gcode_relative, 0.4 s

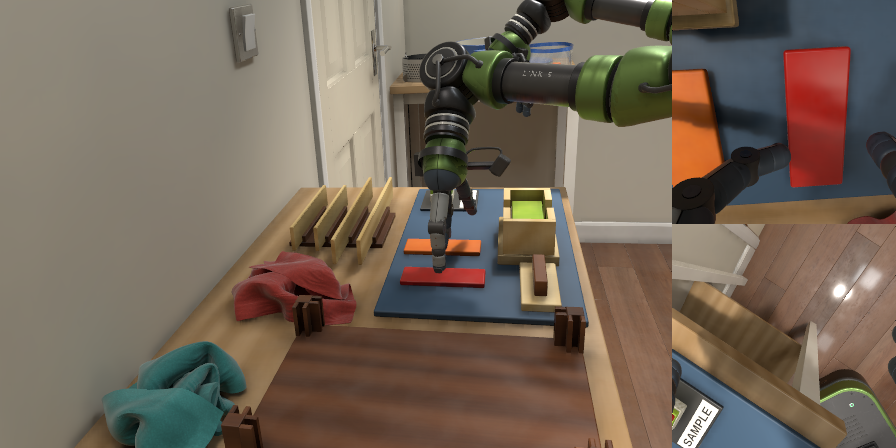R 632 -217 137, 24 2 -97, -47 -87 -13, 126, tips 0 -75 146, 12 74 147, -12 74 147. L 484 247 54, -5 2 -100, -27 96 3, 99, tips 0 62 146, 12 -106 126, -12 -2 143. Base. Camera 81 967 427, 60 -71 -37, -78 -62 -9

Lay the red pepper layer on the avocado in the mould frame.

T2 G91 G1 X0.4 Y0.1 Z-19.9 A0.0 B0.0 C0.0 S99.2
